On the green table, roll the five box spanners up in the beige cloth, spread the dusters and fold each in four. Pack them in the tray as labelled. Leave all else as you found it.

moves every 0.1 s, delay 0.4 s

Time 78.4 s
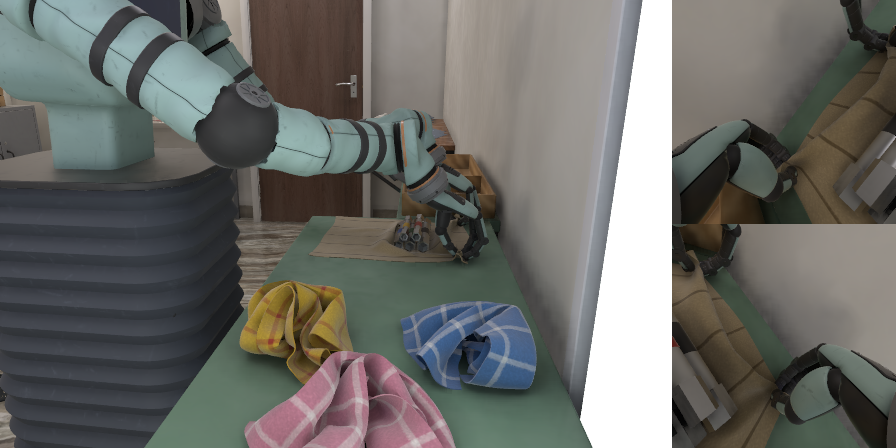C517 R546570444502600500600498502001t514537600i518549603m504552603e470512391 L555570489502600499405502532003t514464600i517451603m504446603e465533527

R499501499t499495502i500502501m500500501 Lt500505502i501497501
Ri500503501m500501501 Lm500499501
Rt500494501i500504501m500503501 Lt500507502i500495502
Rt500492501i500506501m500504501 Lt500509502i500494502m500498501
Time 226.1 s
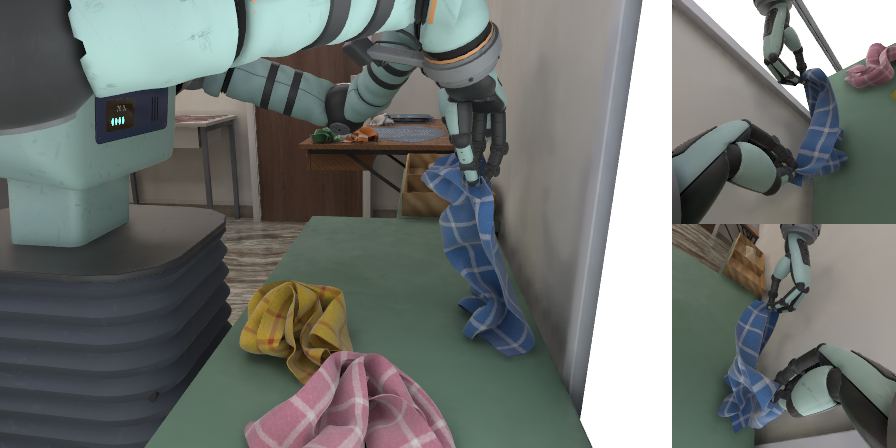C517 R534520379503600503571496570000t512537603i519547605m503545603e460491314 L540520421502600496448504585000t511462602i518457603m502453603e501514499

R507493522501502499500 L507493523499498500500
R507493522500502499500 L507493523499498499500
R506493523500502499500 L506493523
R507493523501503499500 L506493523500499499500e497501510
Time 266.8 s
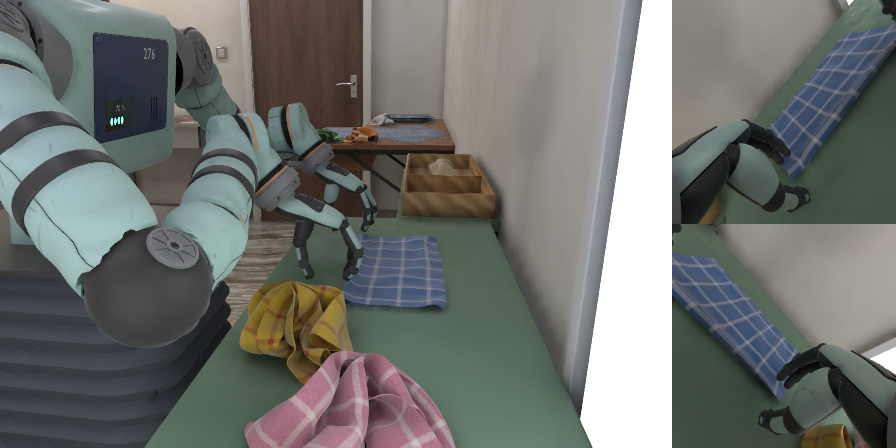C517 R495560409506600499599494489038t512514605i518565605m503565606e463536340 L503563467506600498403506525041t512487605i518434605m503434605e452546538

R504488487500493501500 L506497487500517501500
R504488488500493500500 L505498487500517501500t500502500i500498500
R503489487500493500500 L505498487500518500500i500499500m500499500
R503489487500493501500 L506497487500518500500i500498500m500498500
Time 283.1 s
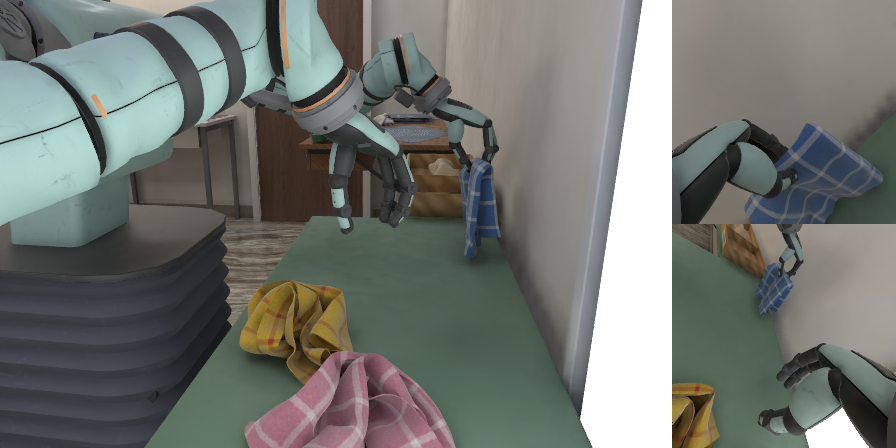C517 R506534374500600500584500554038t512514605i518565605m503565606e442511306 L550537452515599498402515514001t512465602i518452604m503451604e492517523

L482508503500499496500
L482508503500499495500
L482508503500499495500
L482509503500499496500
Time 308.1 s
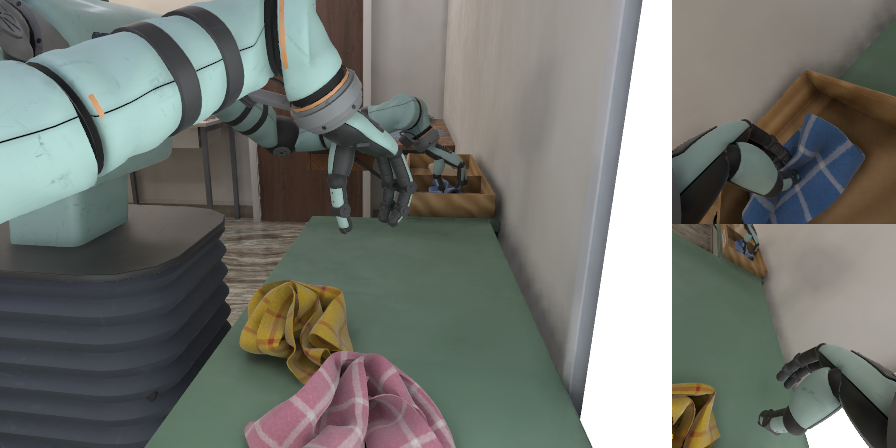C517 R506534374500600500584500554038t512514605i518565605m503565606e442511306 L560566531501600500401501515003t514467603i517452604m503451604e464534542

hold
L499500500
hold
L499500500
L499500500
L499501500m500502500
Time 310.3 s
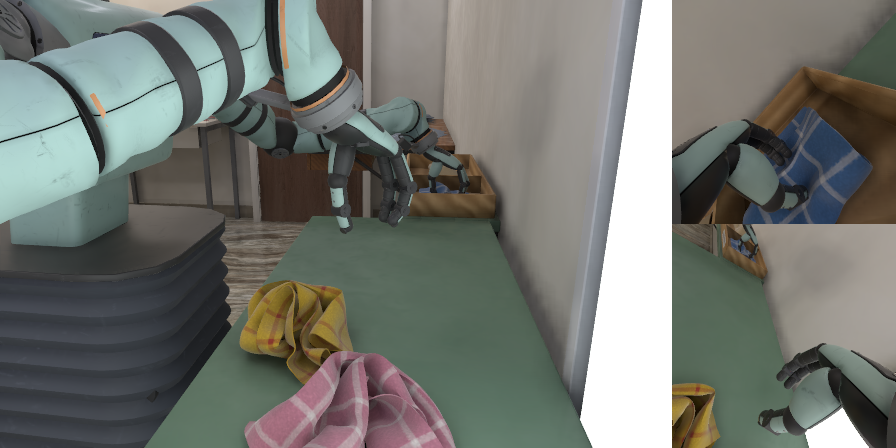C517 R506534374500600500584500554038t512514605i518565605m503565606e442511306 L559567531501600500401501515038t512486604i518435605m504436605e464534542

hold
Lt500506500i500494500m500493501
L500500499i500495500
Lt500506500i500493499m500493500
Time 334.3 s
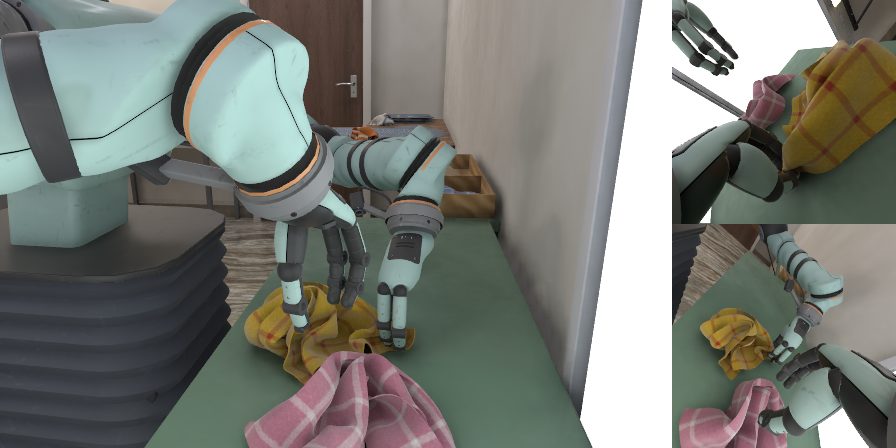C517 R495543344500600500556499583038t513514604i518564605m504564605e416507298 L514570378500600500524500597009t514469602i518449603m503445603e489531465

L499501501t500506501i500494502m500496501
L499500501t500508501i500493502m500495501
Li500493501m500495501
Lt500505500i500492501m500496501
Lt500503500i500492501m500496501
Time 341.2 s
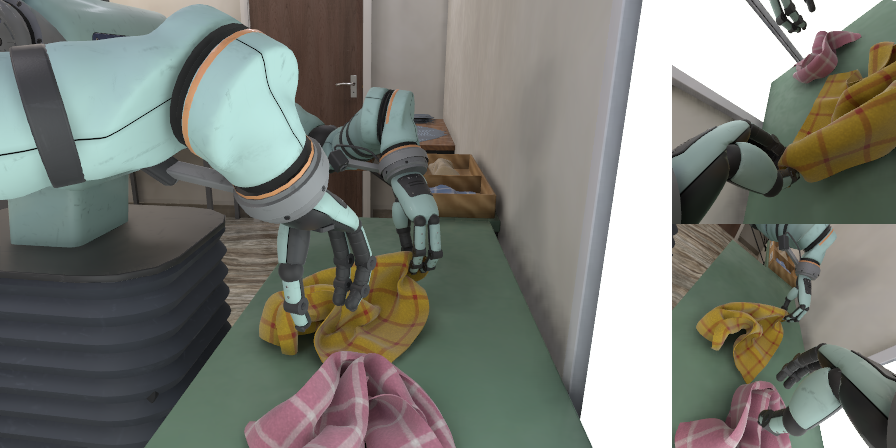C517 R496546348500600500572500570038t513514604i518564605m504564605e415508298 L522558403500600500461500592000t514465603i518453604m504453604e492534492

R502504513500516499500
R502504514500516500500
R502504514500516500500
R502504513500516500500
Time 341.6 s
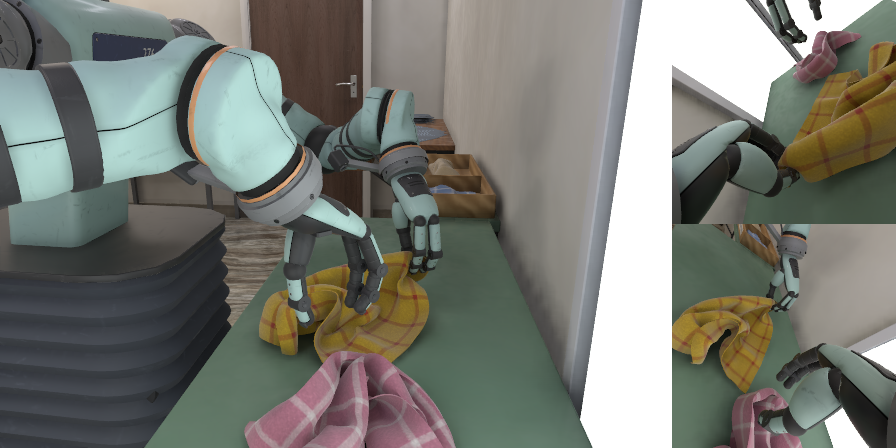C517 R497548353500600500585500553038t513514604i518564605m504564605e417509299 L522558403500600500461500592000t514465603i518453604m504453604e492534492

R502504513500516500500
R502504514500516500500
R502504514500516500500e518519511
R502505513499516500500
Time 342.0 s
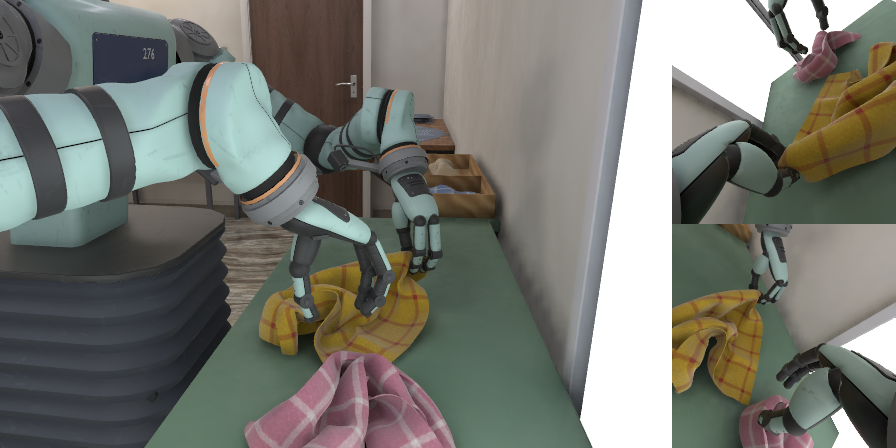C517 R498551358500600500595500531038t513514604i518564605m504564605e422513301 L522558403500600500461500592000t514465603i518453604m504453604e492534492

R502506513499515500500
R501510511500511499500
R501516507500507499500
R500519505500506500500
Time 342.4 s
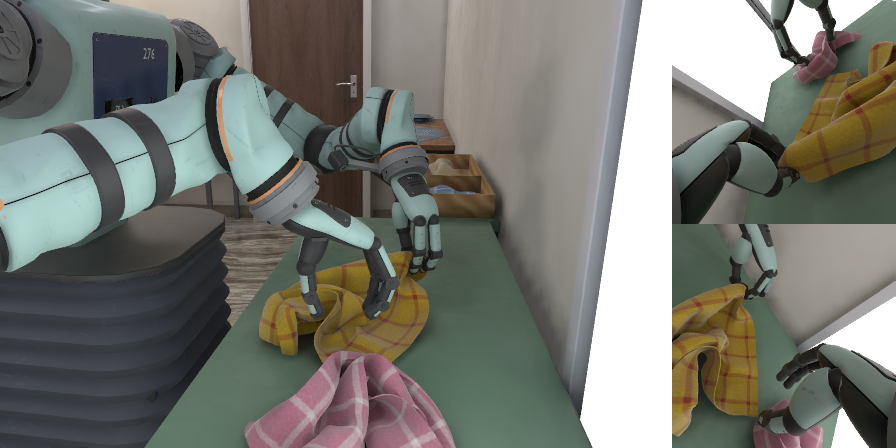C517 R500554364500600500600500506038t513514604i518564605m504564605e430521305 L522558403500600500461500592000t514465603i518453604m504453604e492534492

R500519505500505500500
R500516504500503500500
R499512502
R499509501
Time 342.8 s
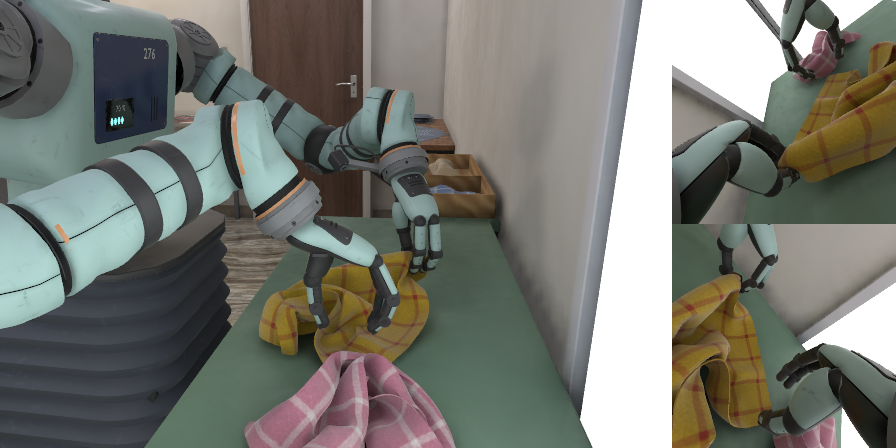C517 R501561367500600500600500492038t513514604i518564605m504564605e432528310 L522558403500600500461500592000t514465603i518453604m504453604e492534492

R499509501
R499505501
hold
hold
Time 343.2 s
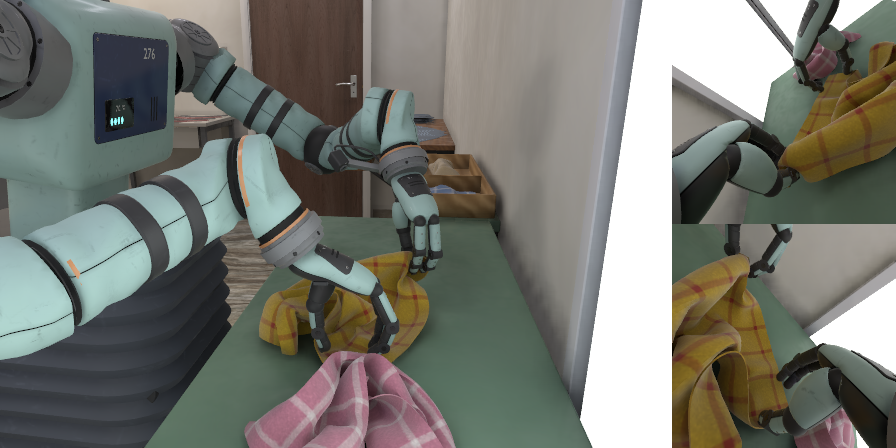C517 R501567368500600500599500490038t513514604i518564605m504564605e431532312 L522558403500600500461500592000t514465603i518453604m504453604e492534492

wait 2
R499499501
R499500501
R499500501
hold
R499501501m499500500
Rt500502500i500499500m499499500
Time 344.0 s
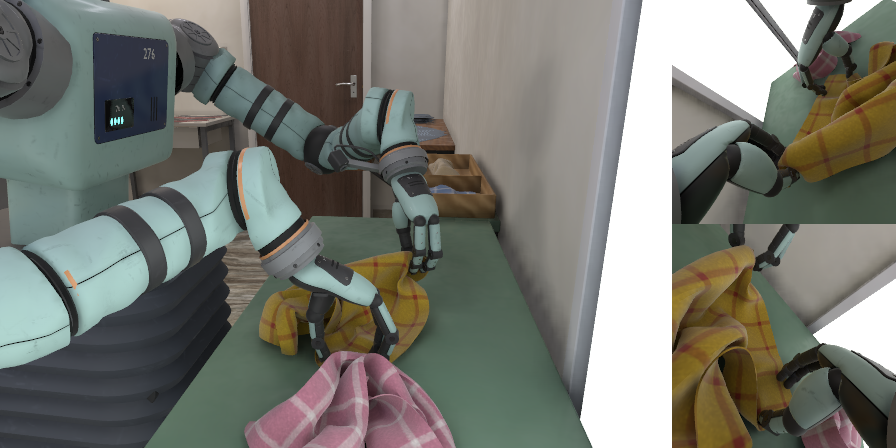C517 R501569368500600500599500490038t513514604i518564605m504564605e431533312 L522558403500600500461500592000t514465603i518453604m504453604e492534492

Rt500507500i500495500m500498500
Rt501514498i499490498m500496499
R500501500t502519496i499487497m500493499
Rt501514497m500494499
Rt500505499i500496500
Rt499498501i500500501
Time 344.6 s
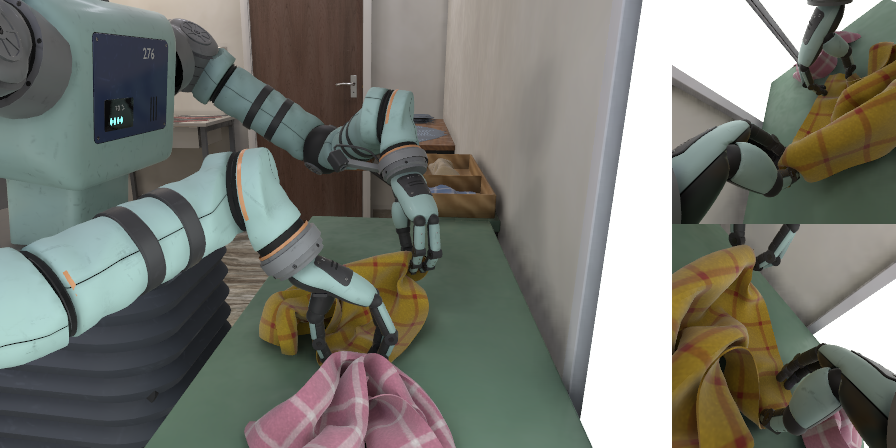C517 R501569368500600500599500490024t513523603i517558604m503561604e430533312 L522558403500600500461500592000t514465603i518453604m504453604e492534491

R499500501t499495502i501502501m500499501
Rt499495502
R499501501i500502501
Rt500496501
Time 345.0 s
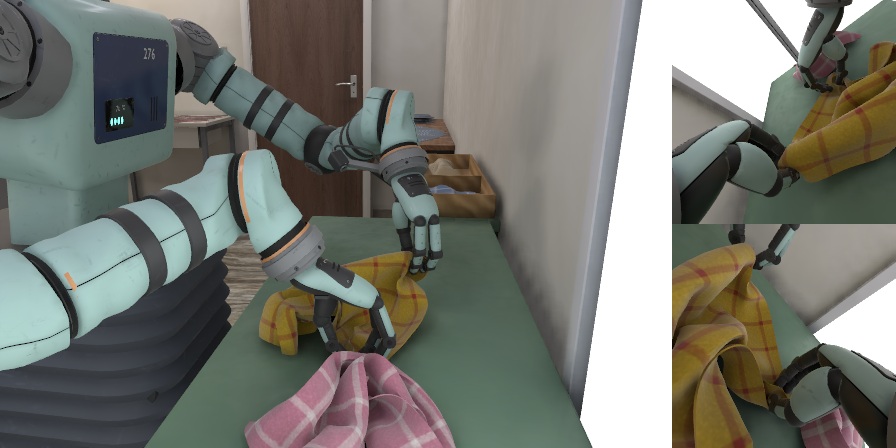C517 R501570368500600500599500490011t514531602i517551603m503557603e430533312 L522558403500600500461500592000t514465603i518453604m504453604e492534492

R499501501t500495501i500502501m500501501
Rt500493501i500505501m500502501
Rt500492501i500506501m500503501
Rt500492501i500507501m500504501
Rt500493501i501506501
Rt500496501i501504501m500501501
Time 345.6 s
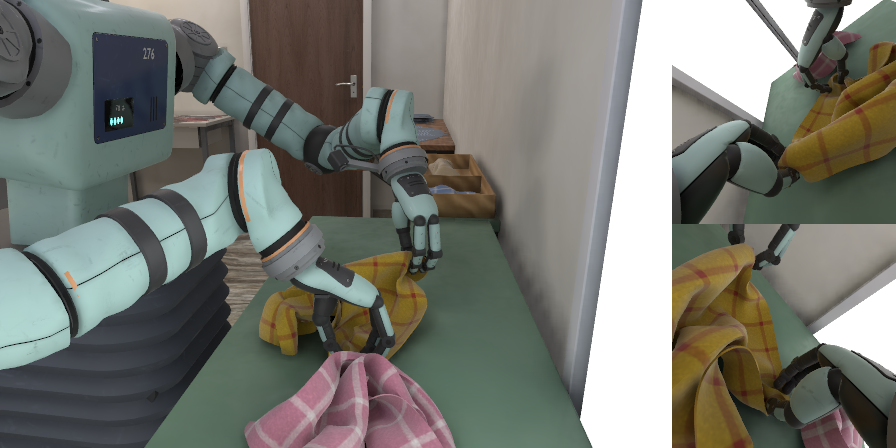C517 R501569368500600500599500490016t513527603i517553604m503556604e431533312 L522558403500600500461500592000t514465603i518453604m504453604e492534492

R499501501t500498501m500501501
Rt500506500i500497500m500499500
R500501500t501512497i499492498m500497499
Rt502519494i499488496m500494498
Rt502518493i500488496m500493498
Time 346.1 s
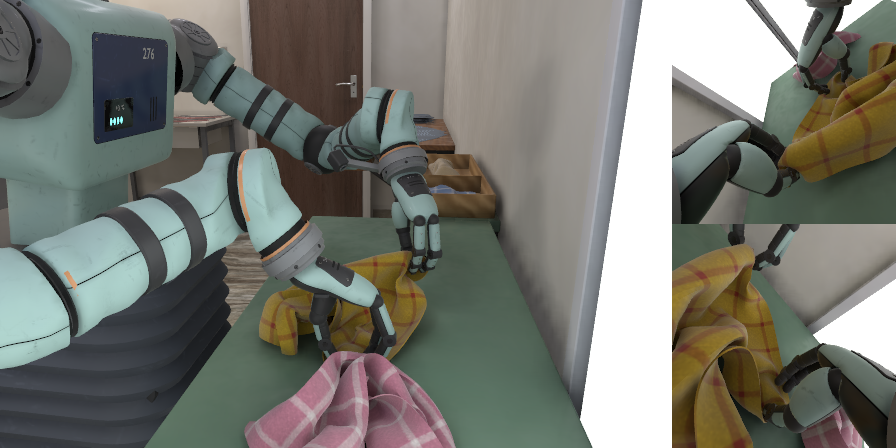C517 R501569368500600500599500490024t513521604i518558605m503558605e431533312 L522558403500600500461500592000t514465603i518453604m504453604e492534491

Rt501510496i500494498
Rt500503500i500497500m500498501
R499500501t499500501i500499500m500500501
Rt499498502i500500501
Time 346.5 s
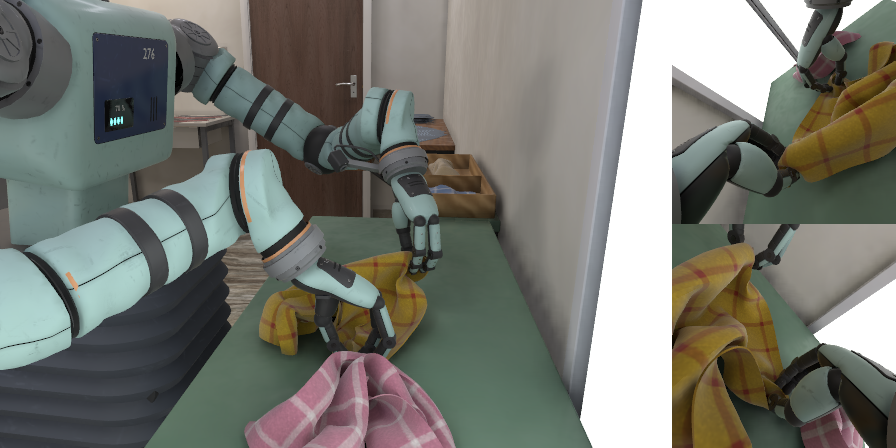C517 R501570368500600500599500490002t514536600i518548603m503552603e431533312 L522558403500600500461500592000t514465603i518453604m504453604e492534491

R499501501t499497502m500501501
Rt499496501i500501501
Rt499496501i500502501
Rt499495501m500501501
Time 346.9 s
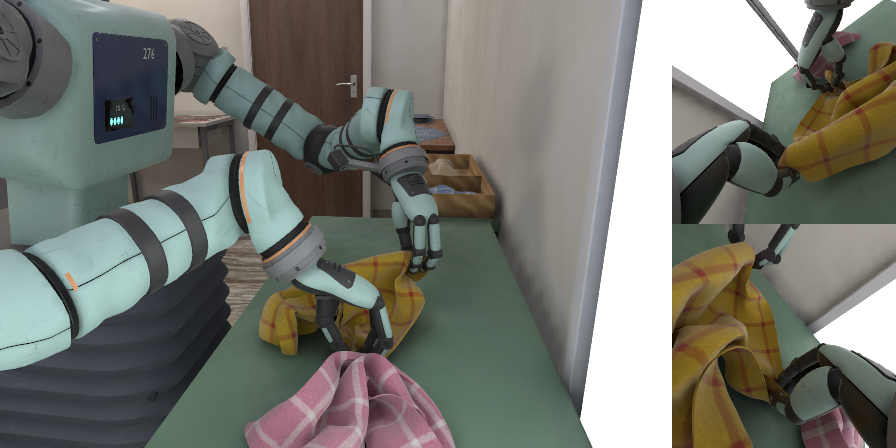C517 R501570368500600500599500490003t514534602i517548603m503551603e431533312 L522558403500600500461500592000t514465603i518453604m504453604e492534492

Ri500503501
hold
Rt500496501
Rt500498501
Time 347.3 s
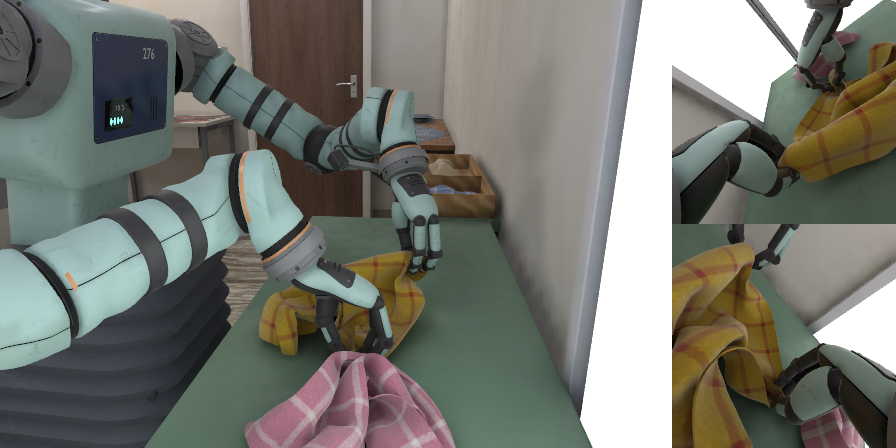C517 R501570368501600500599500490005t513532602i517548604m503551604e431533312 L522558403500600500461500592000t514465603i518453604m504453604e492534491

Rt500502500i500499500m500500501
R499501501t501507498i500496499m500498500
R499500501t501509497i500495498m500497499
hold
Rt501507498i500496499m500498500
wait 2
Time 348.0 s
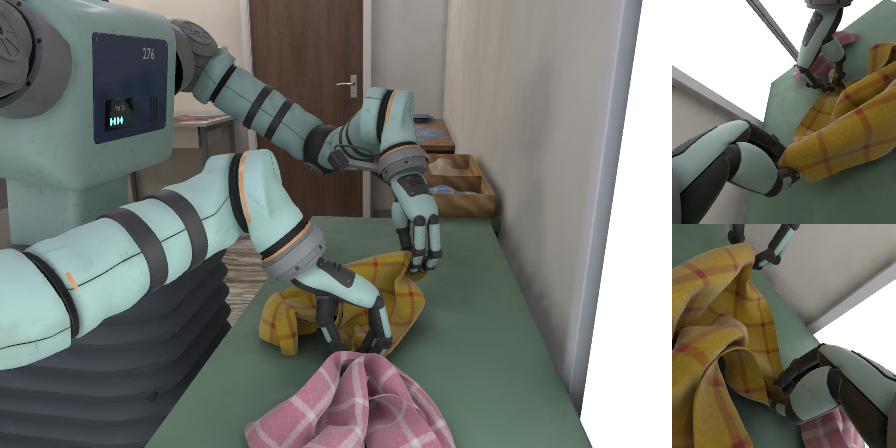C517 R501570368500600500599500490002t513534602i517547603m503550603e431533312 L522558403500600500461500592000t514465603i518453604m504453604e492534491

Rt501508497i500495498
Ri500494498m500498499
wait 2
R499497501m500498500 L499495501
R499493501 L498492502
R500490501500499500500i499494498 L498491502499499501500
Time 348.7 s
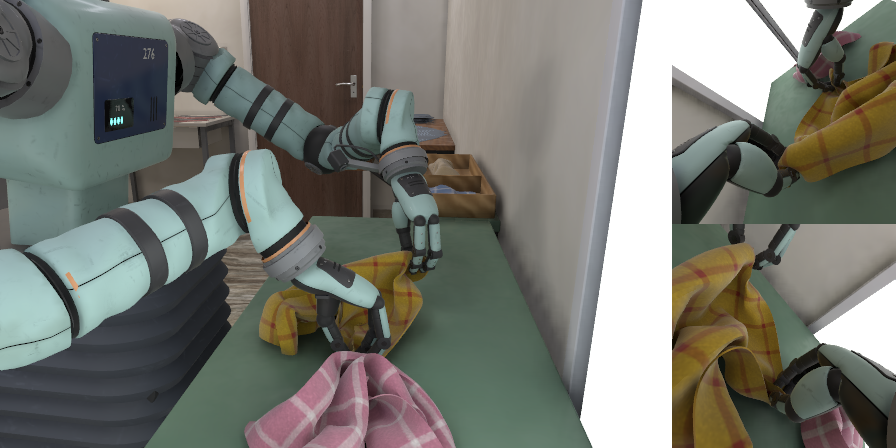C517 R501570368500600500599500490000t514535602i518547604m503548603e431533312 L522558403500600500461500592000t514465603i518453604m504453604e492534492

R500487501499498500500 L497489503
R498478503499496500500t501508497 L494483508500497500500
R497468505500493500500 L491476514500495500500
R497464506500491500500m500498500 L490473516500495500500e504492511
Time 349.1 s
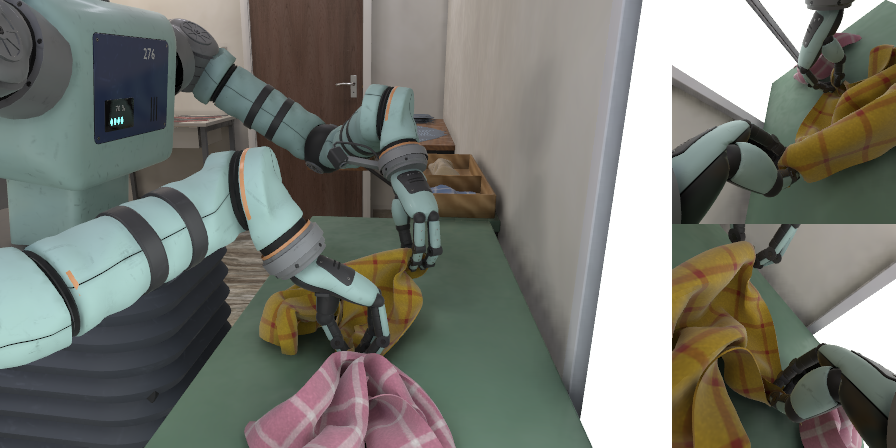C517 R501568368500600500600500490000t514535602i518547604m503547604e431532312 L522556403500600500460500592000t514465603i518453604m504453604e492533492

R498464507500491501500 L490473516500495500500
R498464507500491501500t501509497i500493498 L489473515500495500500
R498463506500491500500 L489473516501495500500
R497463506500491500500 L489473516501495501500
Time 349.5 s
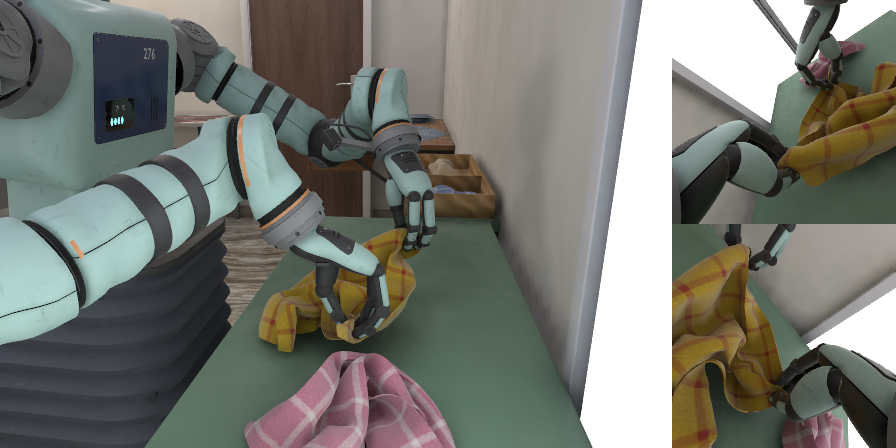C517 R501556369500600500600500500000t513535602i518547604m503547604e435526309 L519547408500600500455500589000t514465603i518453604m504453604e494530496

R497465508500491500500t501510497i499492497m500498499 L489473516500496501500
R495468513500491501500 L488475519501496501500
R492471518500492502500t501510496 L487476523502496502500
R492473520500492503500i499491497m500497499 L486476524502497502500
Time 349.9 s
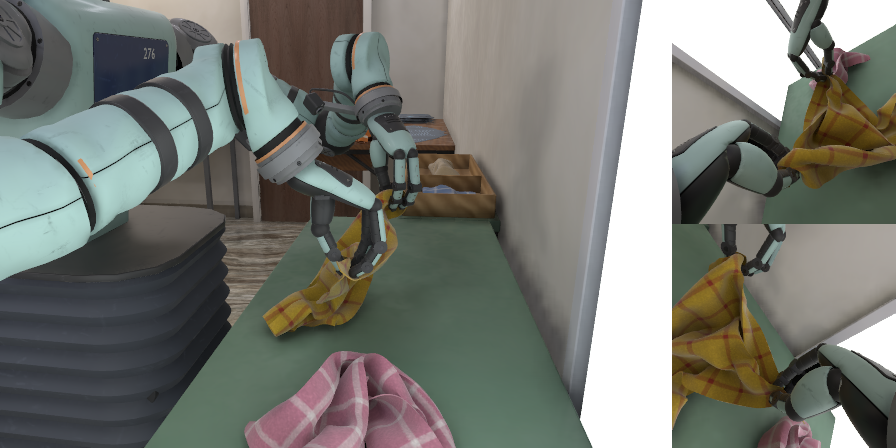C517 R500540372500600499599500514000t514536603i518547605m503546604e440515307 L514536415500600500448500585000t514465603i518453604m504453604e497523501

R492474521500492503500 L486476524502497502500e503477518
R491474521499492502500 L487476524502497502500e501476518
R491474521499492502500 L486476524502497502500e500473519
R492473521500493503500t501511496 L486476524502496502500e498472519
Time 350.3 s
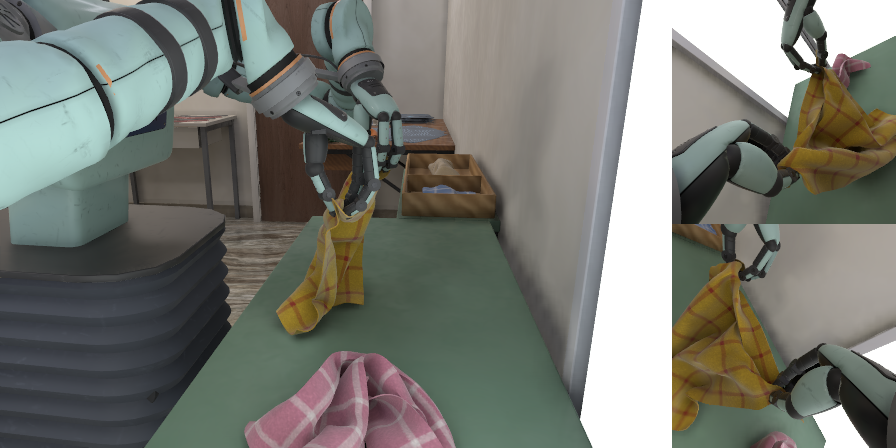C517 R497527379498600499596502527000t513536603i518547605m503546604e448505308 L509525424499600501443498582000t514465603i518453604m504453604e499513509

R492475521500493503500 L486477524503497502500e497473519
R491482519499494502500 L488482521503498502500
R492489517499496502500i499490497m501497499 L490489519502498502500
R493491517500498502500 L491491518502499502500
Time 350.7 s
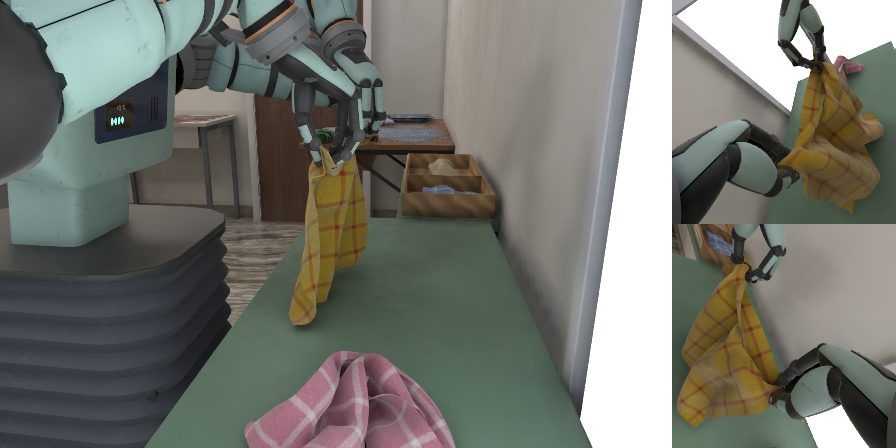C517 R494516388494600497592506538000t513536603i518547605m503546604e457495312 L503515434497600504439495579000t514465603i518453604m504453604e499502518

R492491518500498502500 L491491517502499502500
R492491517499498502500t501512495i500490496m500496498e515492515 L491492517502499502500
R491492517499498502500 L491492518502499502500
R492492517499498502500 L491491518502499502500
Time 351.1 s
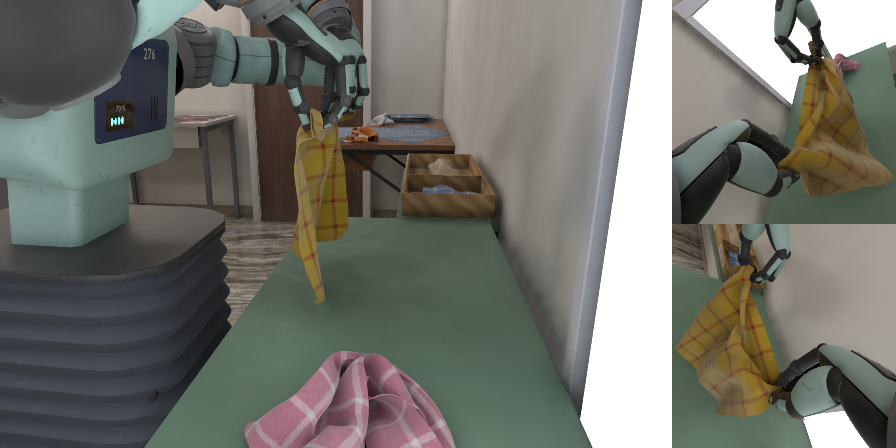C517 R491511395492600495589509544000t513535603i517547605m503546605e464488318 L499510442495600506437492577000t514465603i518453604m504453604e496494526

R493492515499498502500 L491492516502499502500
R495495509 L494495509
hold
L499498499
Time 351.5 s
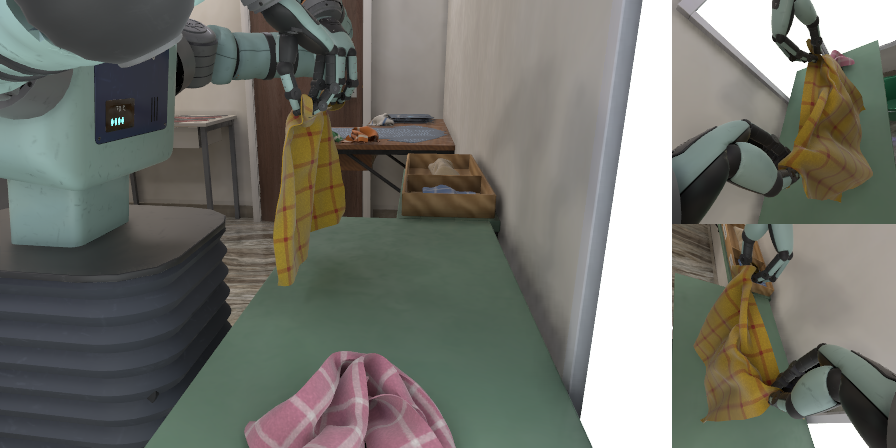C517 R487507404489599493588513546000t513535604i518546605m503545604e470483324 L495507451492599509436488576000t513465603i518453604m504453604e492488533

hold
hold
R498498500
hold
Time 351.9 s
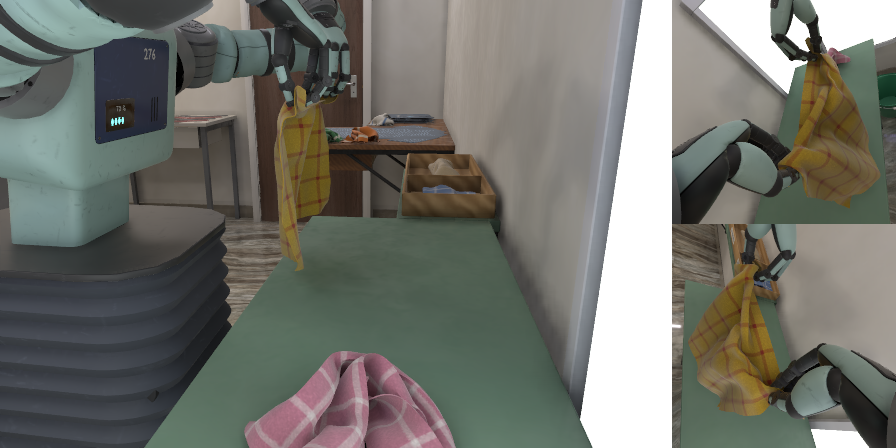C517 R486506406487599493587515547000t514535604i518546605m503545604e472481326 L494506454490599510435486575000t513465603i518453604m504453604e490487535

hold
R499499500
hold
hold
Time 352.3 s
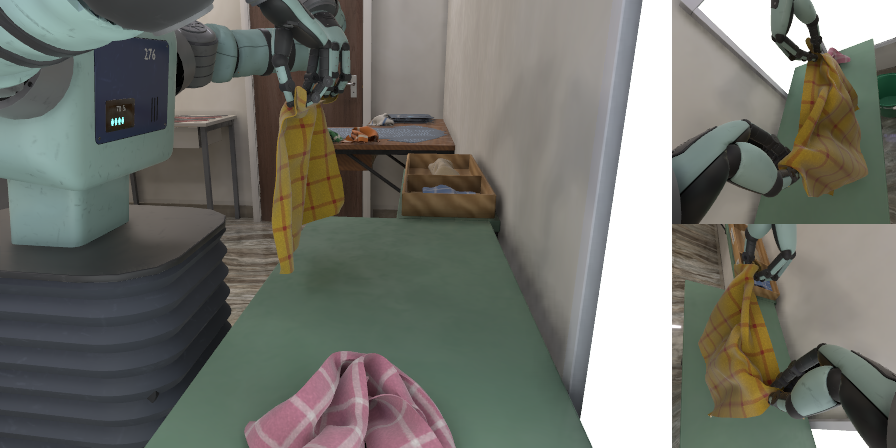C517 R486506406487599493587514547000t514535604i518546605m503545604e472481326 L494506454490599510435486575000t513465603i518453604m504453604e490487535

hold
hold
hold
hold
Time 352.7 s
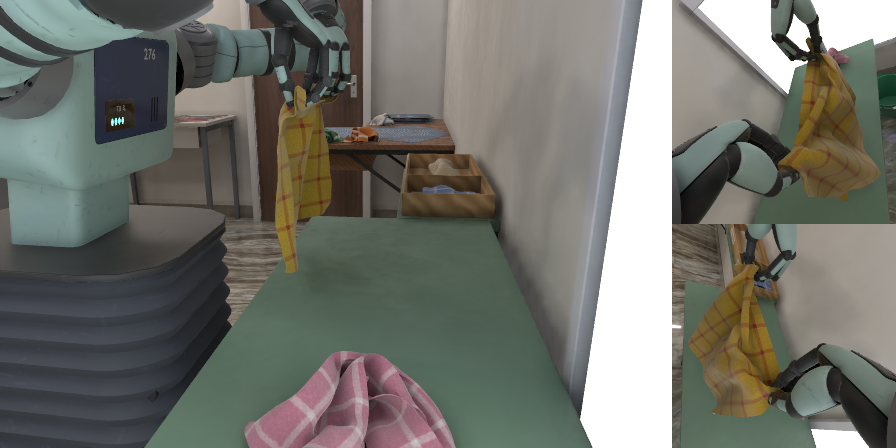C517 R486506406487599493587514547000t514535604i518546605m503545604e472481326 L494506454490599510435486575000t513465603i518453604m504453604e490487535

hold
hold
hold
hold
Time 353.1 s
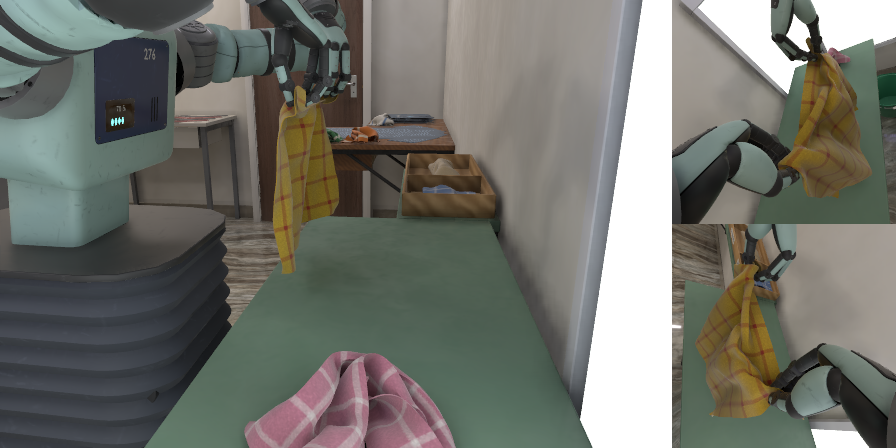C517 R486506406487599493587514547000t514535604i518546605m503545604e472481326 L494506454490599510435486575000t513465603i518453604m504453604e490487535

hold
hold
hold
hold
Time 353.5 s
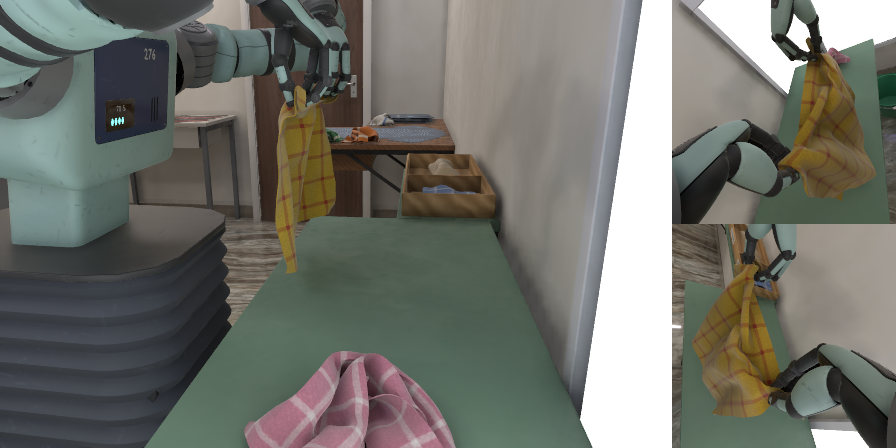C517 R486506406487599493587514547000t514535604i518546605m503545604e472481326 L494506454490599510435486575000t513465603i518453604m504453604e490487535

hold
hold
hold
hold
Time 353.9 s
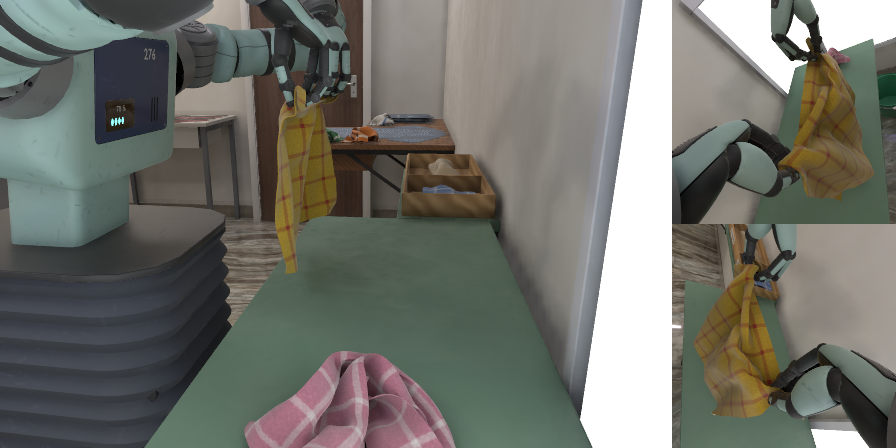C517 R486506406487599493587514547000t514535604i518546605m503545604e472481326 L494506454490599510435486575000t513465603i518453604m504453604e490487535

hold
hold
hold
hold
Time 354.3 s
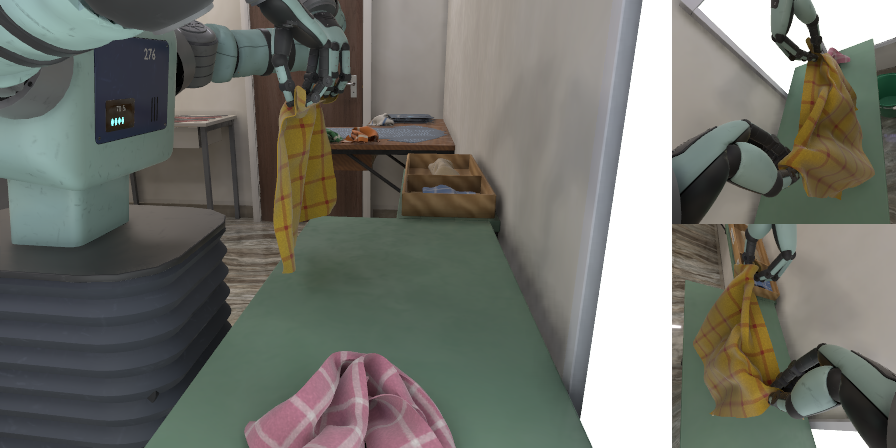C517 R486506406487599493587514547000t514535604i518546605m503545604e472481326 L494506454490599510435486575000t513465603i518453604m504453604e490487535

hold
R499504500500499501500 L499506499501497500500
R499509500 L499513498502494501500e504508495
R500510500499500501500 L499515497502493501500
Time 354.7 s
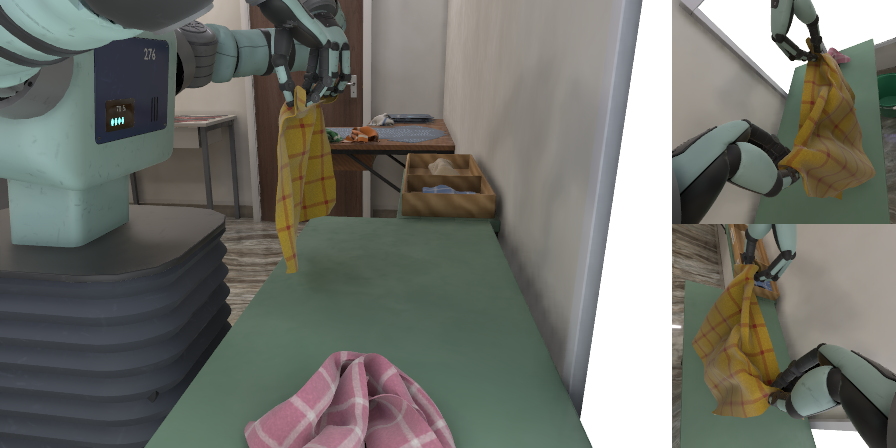C517 R486506406487599493587514547000t514535604i518546605m503545604e472481326 L494506454490599510435486575000t513465603i518453604m504453604e490487535

R501510499499500502500 L501515498502493500500
R505509499500500500500 L505512498501495500500
R509507498501500498500 L509509498499496499500
R511507498501500498500 L511508498498496498500
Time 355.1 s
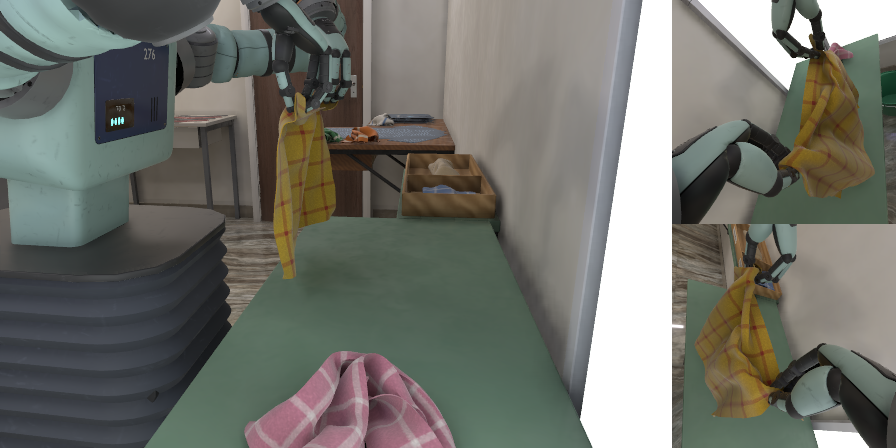C517 R486509406486599493586516548000t514535604i518546605m503545604e472483327 L494510453489599511431484571000t513465603i518453604m504453604e491489534

R512508498501500498500e500520500 L512507498498496498500
R512508498501500498500 L512507498499496498500
R512508497501500498500 L512508498499496498500
R512507497501500497500 L511508498498496498500
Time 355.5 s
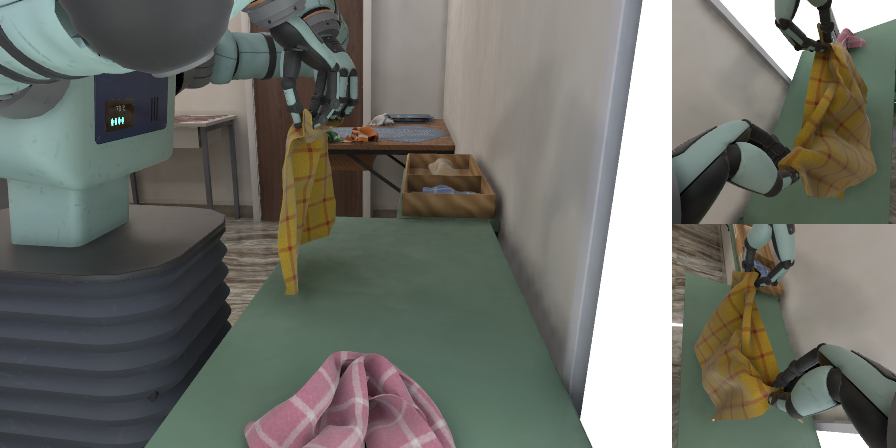C517 R490513405486599493586515548000t513535604i518546605m503545604e472489326 L497516452488599511426484565000t513465603i518453604m504453604e492492533

R511507498501500497500 L511508498498497497500
R512509498501500497500 L513509498499498497500
R515511497501500497500 L515510498499499497500e499521496
R515512497502500498500 L515510498498500497500
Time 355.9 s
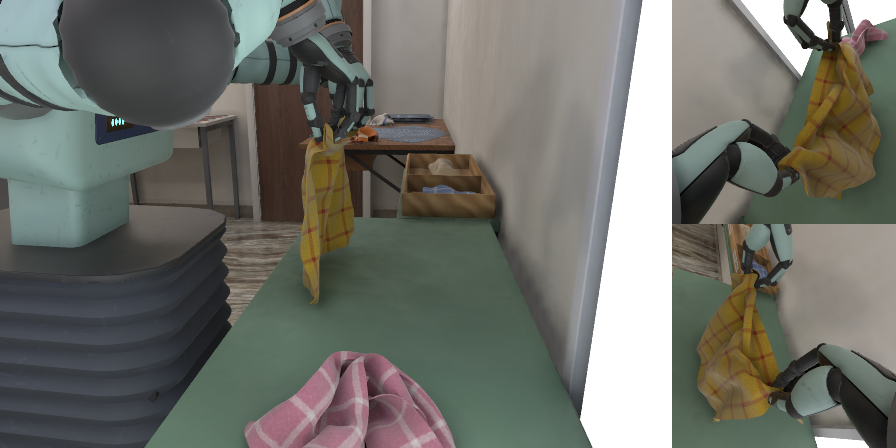C517 R496518404489599494587512548000t513535604i518546605m503545604e471496326 L503520451490599508421487561000t513465603i518453604m504453604e492497533

R515512497502500498500 L515510498
R515511497501500497500e496523504 L515511497499501498500
R515511497501500497500 L515511497498501497500
R514511498501500497500 L514510498498500497500
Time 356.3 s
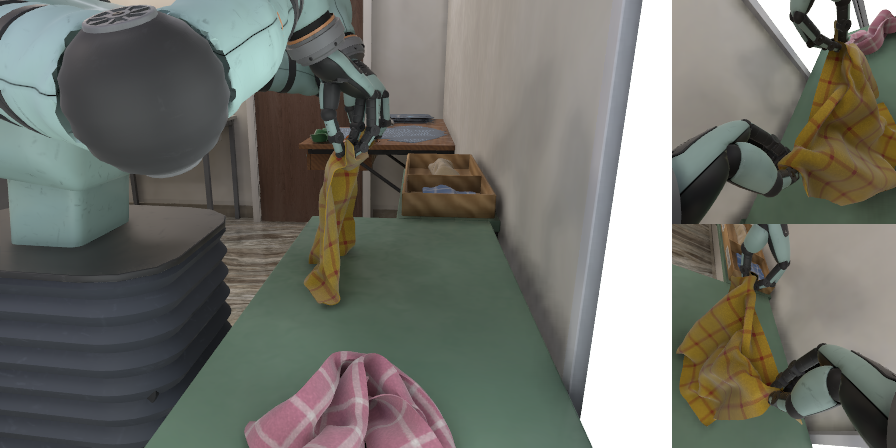C517 R502523403493600496587508549000t513535604i518546605m503545604e470504326 L510524450494600505420492559000t513465603i518453604m504453604e491505532

R514511497501501497500 L514510498498500497500
R515512497502501497500 L515510498498500497500
R515513497501500497500 L515511497499501497500
R515514497501499497500 L516513497499502498500e496519493
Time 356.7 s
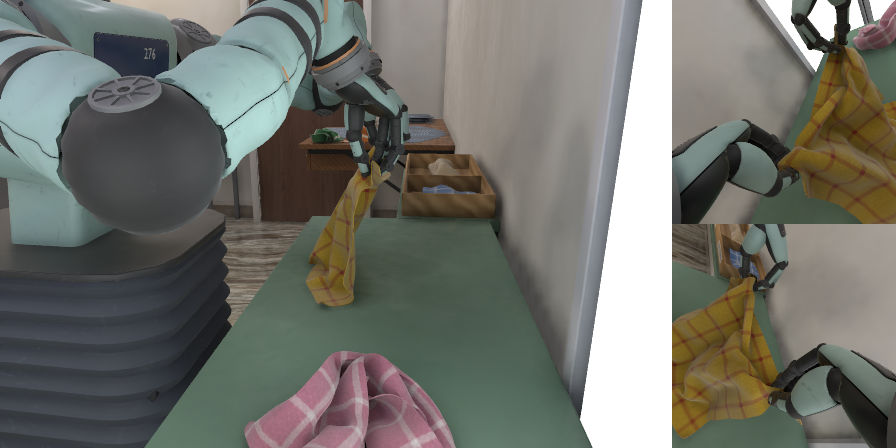C517 R511529402496600498587504549000t513535604i518546605m503545604e468513327 L518531449497600503420496560000t513465603i518453604m504453604e490512530

R516515497 L516515497499503499500e495520492
R516516497 L516515498499503499500
R515517498500499499500 L516515498499503498500
R515517498501499498500 L515516497499504498500
